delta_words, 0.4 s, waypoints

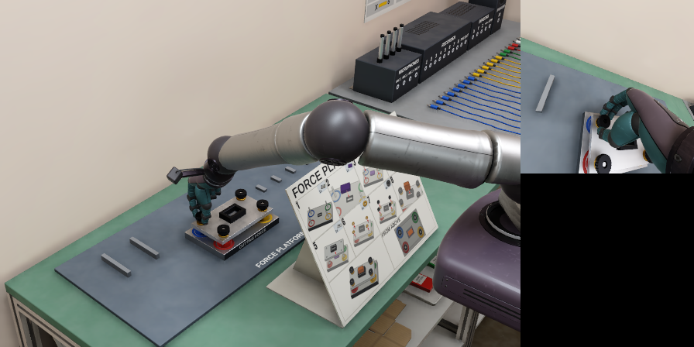R -123 879 1228, -1 100 -3, -43 2 90, 20, tips 16 27 124, 24 62 126, 6 62 125, -10 43 56, -22 42 51. Base. Camera 951, 1 53 85, 100 -1 0

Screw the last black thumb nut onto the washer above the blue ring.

R left 1 up 1 near 2 tipaway 1 cw 33 tipright 1 close 15t502514497i498491497m500496499r500500500l500500500 B500500500
